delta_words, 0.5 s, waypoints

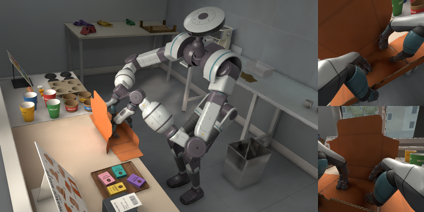R -223 1000 1519, 11 79 -61, -83 -26 -49, 47, tips 21 24 153, 30 91 154, 5 90 154. L -112 1002 1451, 17 98 11, 84 -20 50, 68, tips 21 -15 153, 30 -104 155, 5 -102 155. Base. Camera 1784, 5 48 87, 99 -11 0

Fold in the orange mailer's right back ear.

R left 21 up 2 away 47 tipaway 5 tipright 8 open 3t500500500i499500500m500505501 L right 1 down 13 tipaway 1 tipright 3 close 28t500487499i500509499m500506498 B500500500
